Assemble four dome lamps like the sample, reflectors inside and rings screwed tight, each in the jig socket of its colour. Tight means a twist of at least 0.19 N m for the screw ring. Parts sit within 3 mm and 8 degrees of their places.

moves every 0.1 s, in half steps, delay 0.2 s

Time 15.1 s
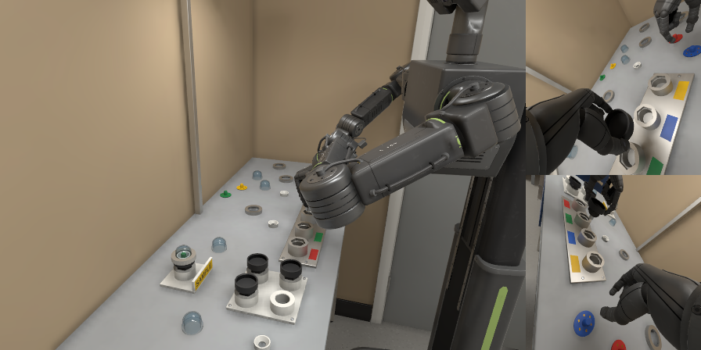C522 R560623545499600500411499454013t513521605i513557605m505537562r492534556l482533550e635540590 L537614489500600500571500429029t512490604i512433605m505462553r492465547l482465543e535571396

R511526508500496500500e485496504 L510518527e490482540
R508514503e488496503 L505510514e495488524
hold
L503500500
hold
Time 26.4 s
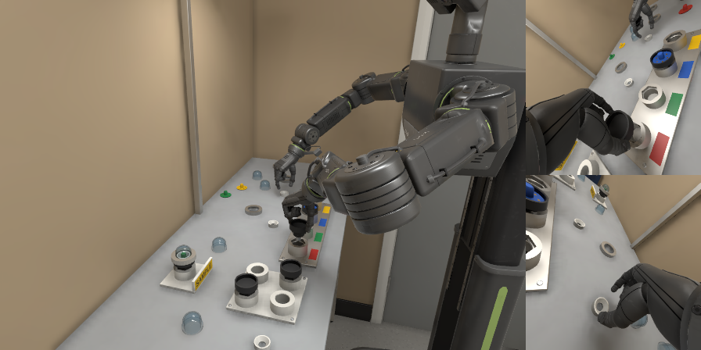C522 R523631548500600500414500450025t513513605i513565605m506537562r492533555l482532550e600549589 L527618455500600500570500429029t513490605i513434605m505462553r492465548l482466543e544554364

L501498498
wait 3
R502498497 L502498497
Re493494500 L501498496
hold
hold
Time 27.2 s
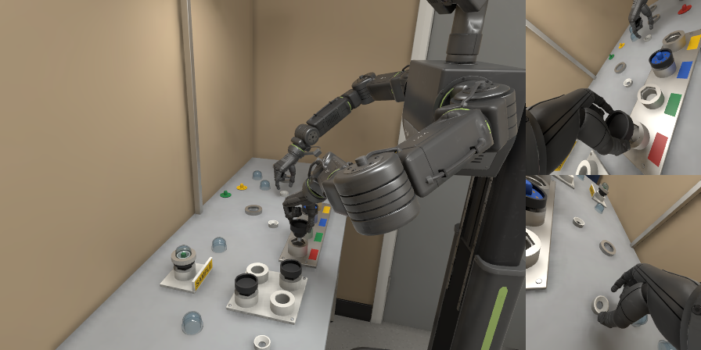C522 R523631549500600500413500450025t513513605i513565605m506537562r492533555l482532550e600549589 L527618455500600500570500429030t513490605i513434605m505462552r491465547l482465543e544555365

hold
R501498498
hold
R501504498 L501506498
R501514498 L500518500
R503524500 L499530502
R503526500 L499534502
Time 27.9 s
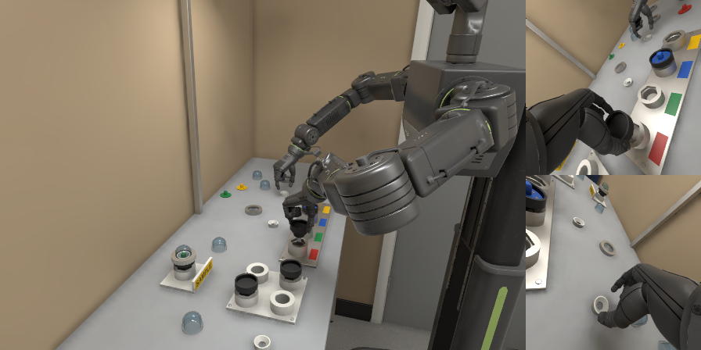C522 R523631549500600500413500450025t513513605i513565605m506537562r492533555l482532550e599549589 L527618454500600500570500429030t513490605i513434605m505462552r491465547l482465543e544555364

R501524498 L502532501e498514509
R501518498 L503528500e500512507
R501510498 L503522500e499508504
L501516498
L501508498
